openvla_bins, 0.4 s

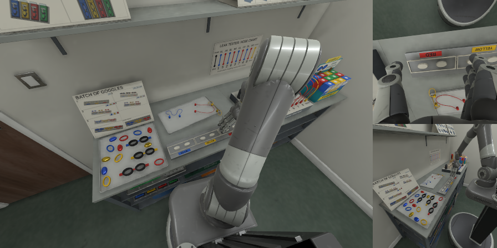R 314 4 863, 0 62 78, -97 19 -15, 152, tips 0 -92 176, 30 90 178, 0 90 178, -30 90 178. Base. Camera 1610, 0 -62 -78

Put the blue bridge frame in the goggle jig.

128 132 134 128 128 128 255 128 128 128 128 128 128 128 128 128 128 128 128 128 128 128
